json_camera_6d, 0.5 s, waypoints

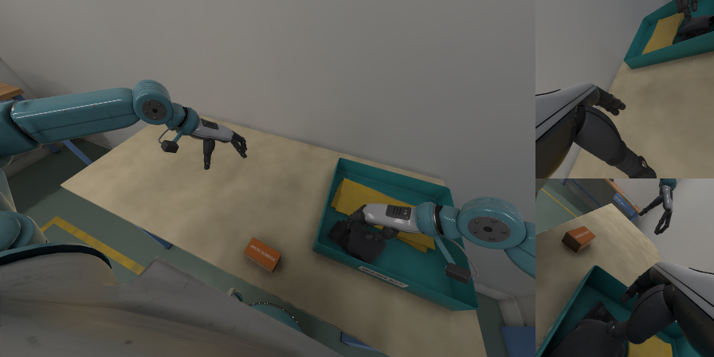R 240 136 464, -11 57 81, -82 -52 25, 22, tips 15 21 124, 15 72 125, 7 44 74. L -124 -57 528, 2 63 78, -90 35 -26, 96, tips 15 10 124, 21 -103 125, 4 -104 126. Base. Head 24 51. Camera 1346, 0 -63 -77
{"right": {"position": [0.240, 0.136, 0.464], "rotation": [-0.562, 0.637, -0.528, -0.819, -0.517, 0.248], "gripper": 0.022, "thumb": [0.015, 0.021, 0.124], "index": [0.015, 0.072, 0.125], "middle": [0.007, 0.044, 0.074]}, "left": {"position": [-0.124, -0.057, 0.528], "rotation": [0.440, 0.694, -0.570, -0.898, 0.355, -0.261], "gripper": 0.096, "thumb": [0.015, 0.010, 0.124], "index": [0.021, -0.103, 0.125], "middle": [0.004, -0.104, 0.126]}, "base": [0.000, 0.000, 0.000], "head": [0.415, 0.883]}

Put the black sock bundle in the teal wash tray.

{"right": {"position": [0.248, 0.168, 0.502], "rotation": [-0.620, 0.607, -0.497, -0.777, -0.563, 0.281], "gripper": 0.013, "thumb": [0.015, 0.031, 0.123], "index": [0.016, 0.064, 0.124], "middle": [0.006, 0.044, 0.073]}, "left": {"position": [-0.124, -0.057, 0.528], "rotation": [0.440, 0.694, -0.570, -0.898, 0.355, -0.261], "gripper": 0.096, "thumb": [0.015, 0.010, 0.124], "index": [0.021, -0.104, 0.125], "middle": [0.004, -0.104, 0.126]}, "base": [0.000, 0.000, 0.000], "head": [0.414, 0.883]}
